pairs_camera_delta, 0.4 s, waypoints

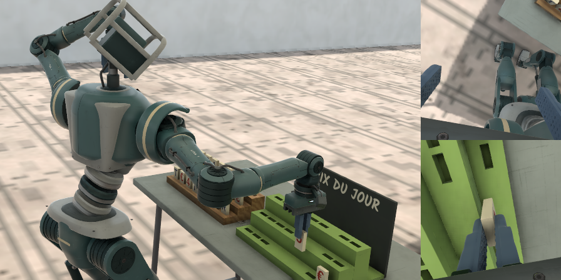R 255 260 1593, -5 95 32, -86 12 -50, 11. L -345 -248 2074, -4 95 31, 75 24 -62, 110. Base. Camera 846, 4 -95 -31

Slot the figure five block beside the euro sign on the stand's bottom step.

R: position x=+24 y=+51 z=-44 rotation rx=-0.4 ry=+0.0 rz=-0.2 grip=-11 | L: position x=+0 y=+0 z=+0 | base forward=+0 left=+0 turn_left=+0.0
